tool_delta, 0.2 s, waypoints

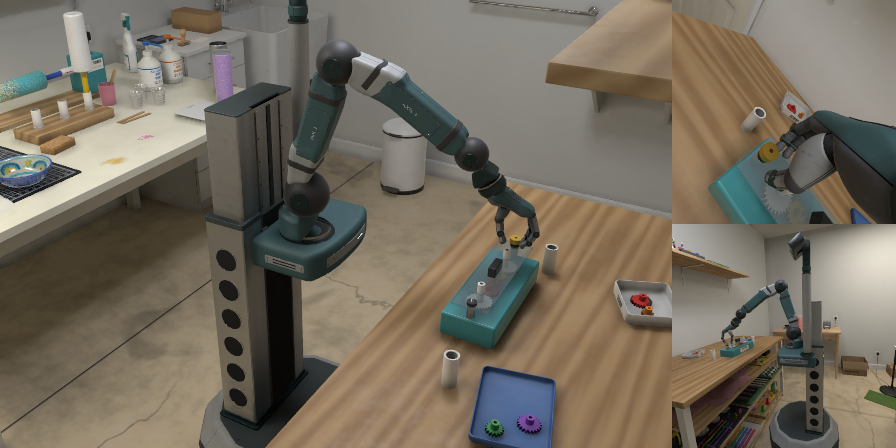R 413 811 1403, 0 100 0, 96 0 -30, 30, tips 16 24 125, 24 69 125, 6 68 125. Base. Camera 925, 0 48 88, 100 0 0

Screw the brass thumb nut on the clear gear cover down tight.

R501504500500500500498t500500500i499494499m500501500 B500500500
